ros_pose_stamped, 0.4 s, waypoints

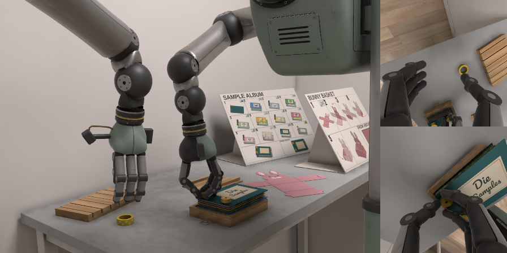R 349 37 65, -7 -7 -99, -63 -77 10, 22, tips 0 -14 144, 23 4 142, 0 25 149, -23 3 142. L 398 255 126, 22 2 -98, 88 -44 19, 69, tips 0 44 145, 23 -43 147, 0 -43 147, -23 -43 147. Base. Camera -289 830 376, 64 -76 -14, -77 -64 -4
right_pose: {position: {x: 0.3490, y: 0.0366, z: 0.0647}, orientation: {x: 0.939, y: -0.339, z: -0.021, w: 0.045}}
right_gripper: {position: 0.0215}
right_thumb: {thumb_x: 0.0000, thumb_y: -0.0141, thumb_z: 0.1437}
right_index: {index_x: 0.0230, index_y: 0.0037, index_z: 0.1419}
right_middle: {middle_x: 0.0000, middle_y: 0.0251, middle_z: 0.1486}
right_ring: {ring_x: -0.0230, ring_y: 0.0029, ring_z: 0.1421}
left_pose: {position: {x: 0.3984, y: 0.2550, z: 0.1264}, orientation: {x: 0.843, y: 0.526, z: 0.099, w: 0.052}}
left_gripper: {position: 0.0695}
left_thumb: {thumb_x: 0.0000, thumb_y: 0.0443, thumb_z: 0.1452}
left_index: {index_x: 0.0230, index_y: -0.0429, index_z: 0.1466}
left_middle: {middle_x: 0.0000, middle_y: -0.0429, middle_z: 0.1465}
left_ring: {ring_x: -0.0230, ring_y: -0.0429, ring_z: 0.1466}
base: {forward: 0.0000, left: 0.0000, turn_left: 0.000}

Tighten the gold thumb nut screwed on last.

right_pose: {position: {x: 0.3459, y: 0.0326, z: 0.0664}, orientation: {x: 0.968, y: -0.253, z: -0.006, w: 0.005}}
right_gripper: {position: 0.0392}
right_thumb: {thumb_x: 0.0000, thumb_y: -0.0277, thumb_z: 0.1444}
right_index: {index_x: 0.0230, index_y: 0.0205, index_z: 0.1460}
right_middle: {middle_x: 0.0000, middle_y: 0.0310, middle_z: 0.1471}
right_ring: {ring_x: -0.0230, ring_y: 0.0207, ring_z: 0.1462}
left_pose: {position: {x: 0.3982, y: 0.2552, z: 0.1266}, orientation: {x: 0.843, y: 0.526, z: 0.099, w: 0.052}}
left_gripper: {position: 0.0699}
left_thumb: {thumb_x: 0.0000, thumb_y: 0.0440, thumb_z: 0.1452}
left_index: {index_x: 0.0230, index_y: -0.0432, index_z: 0.1466}
left_middle: {middle_x: 0.0000, middle_y: -0.0432, middle_z: 0.1465}
left_ring: {ring_x: -0.0230, ring_y: -0.0433, ring_z: 0.1466}
base: {forward: -0.0001, left: 0.0000, turn_left: 0.000}
